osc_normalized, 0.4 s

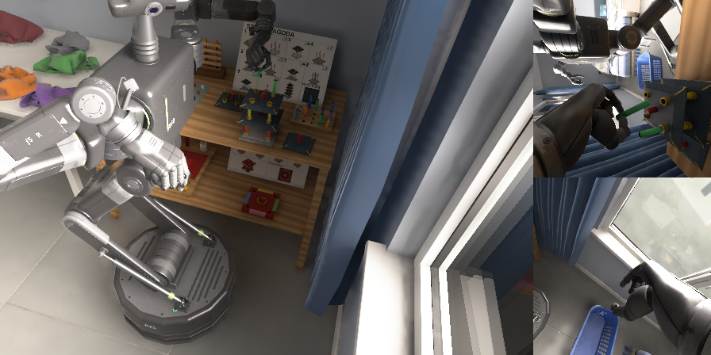R 206 -336 1161, 1 0 -100, 100 8 1, 23, tips 15 20 125, 15 73 125, 7 44 74, -10 40 66, -22 39 59. L 232 417 1029, 56 -41 -72, 58 82 -2, 1, tips 18 -34 106, 19 -56 107, 7 -44 64, -10 -43 57, -22 -41 52. Base. Camera 500 -852 1757, -12 70 -70, 97 24 8

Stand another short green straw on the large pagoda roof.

[-0.002, -0.002, 0.000, 0.000, 0.000, 0.000, 0.51, 0.000, 0.000, 0.000, 0.000, 0.000, 0.000, 0.000, 0.000, 0.000, 0.000, 0.000, 0.000, 0.000, 0.000, 0.000, -0.043, -0.032, -0.016, -0.247, -0.334, 0.009, 1.00, 0.000, 0.000, 0.000, 0.000, 0.000, 0.000, 0.000, 0.000, 0.000, 0.000, 0.000, 0.000, 0.000, 0.000, 0.000, 0.000, 0.000, 0.000]
